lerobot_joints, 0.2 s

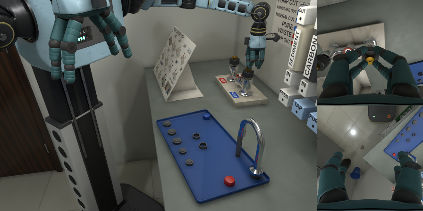R joints -21 134 47 119 -47 83 143, 366 -187 445, 0 0 -100, 0 100 0, 112, tips 19 -66 131, 19 66 131, -19 66 131, -19 -66 131. L joints 44 81 -55 71 -93 78 -68, 414 589 172, 0 -1 -100, 55 -84 0, 11, tips 19 14 131, 19 -13 131, -19 -13 131, -19 13 131. Torso joints 827. Base. Camera 717 -435 586, -56 66 -51, 79 61 -7
{"right_j1.pos": -21.3, "right_j2.pos": 134.2, "right_j3.pos": 46.5, "right_j4.pos": 119.2, "right_j5.pos": -46.7, "right_j6.pos": 83.5, "right_j7.pos": 142.8, "right_grip.pos": 100, "right_thumb_x.pos": 18.6, "right_thumb_y.pos": -65.9, "right_thumb_z.pos": 131.2, "right_index_x.pos": 18.6, "right_index_y.pos": 65.7, "right_index_z.pos": 131.2, "right_middle_x.pos": -18.6, "right_middle_y.pos": 65.7, "right_middle_z.pos": 131.2, "right_ring_x.pos": -18.6, "right_ring_y.pos": -65.7, "right_ring_z.pos": 131.2, "left_j1.pos": 43.6, "left_j2.pos": 80.9, "left_j3.pos": -54.5, "left_j4.pos": 71.4, "left_j5.pos": -92.7, "left_j6.pos": 78.1, "left_j7.pos": -68.3, "left_grip.pos": 9, "left_thumb_x.pos": 18.6, "left_thumb_y.pos": 13.9, "left_thumb_z.pos": 130.7, "left_index_x.pos": 18.6, "left_index_y.pos": -12.8, "left_index_z.pos": 130.6, "left_middle_x.pos": -18.6, "left_middle_y.pos": -13.0, "left_middle_z.pos": 130.7, "left_ring_x.pos": -18.6, "left_ring_y.pos": 13.2, "left_ring_z.pos": 130.6, "t1.pos": 827.4, "forward.pos": 0.0, "left.pos": 0.0, "turn_left.pos": 0.0}

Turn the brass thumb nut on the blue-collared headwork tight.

{"right_j1.pos": -21.3, "right_j2.pos": 134.2, "right_j3.pos": 46.5, "right_j4.pos": 119.3, "right_j5.pos": -46.7, "right_j6.pos": 83.5, "right_j7.pos": 142.8, "right_grip.pos": 100, "right_thumb_x.pos": 18.6, "right_thumb_y.pos": -65.8, "right_thumb_z.pos": 131.2, "right_index_x.pos": 18.6, "right_index_y.pos": 65.7, "right_index_z.pos": 131.2, "right_middle_x.pos": -18.6, "right_middle_y.pos": 65.7, "right_middle_z.pos": 131.2, "right_ring_x.pos": -18.6, "right_ring_y.pos": -65.7, "right_ring_z.pos": 131.2, "left_j1.pos": 42.1, "left_j2.pos": 82.6, "left_j3.pos": -54.4, "left_j4.pos": 72.1, "left_j5.pos": -91.8, "left_j6.pos": 77.1, "left_j7.pos": -33.4, "left_grip.pos": 11, "left_thumb_x.pos": 18.6, "left_thumb_y.pos": 14.3, "left_thumb_z.pos": 130.8, "left_index_x.pos": 18.6, "left_index_y.pos": -13.7, "left_index_z.pos": 130.5, "left_middle_x.pos": -18.6, "left_middle_y.pos": -13.7, "left_middle_z.pos": 130.6, "left_ring_x.pos": -18.6, "left_ring_y.pos": 14.4, "left_ring_z.pos": 130.6, "t1.pos": 827.4, "forward.pos": 0.0, "left.pos": 0.0, "turn_left.pos": 0.0}
